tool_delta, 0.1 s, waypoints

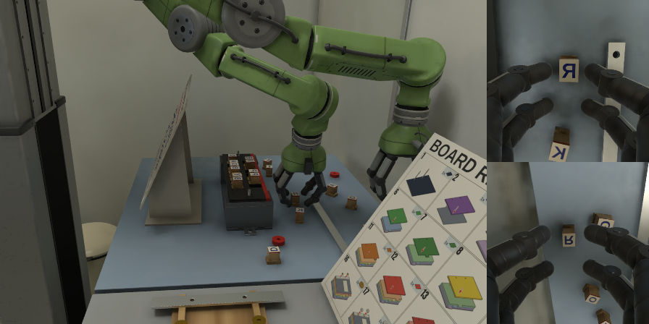R 306 342 723, 0 100 -1, -100 -1 -6, 28, tips 18 -22 147, 18 22 147, -18 22 147, -18 -22 146. L 130 404 848, -3 96 28, 100 0 10, 27, tips 19 21 146, 18 -22 147, -18 -21 147, -18 21 146. Base. Camera 434, 1 36 93, 100 -2 0

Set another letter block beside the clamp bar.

R500500500500500500501t500500500i500499500m500499500r500500500 L515511481500501499499t500500500i500500499m500500499r500500500 B500500500
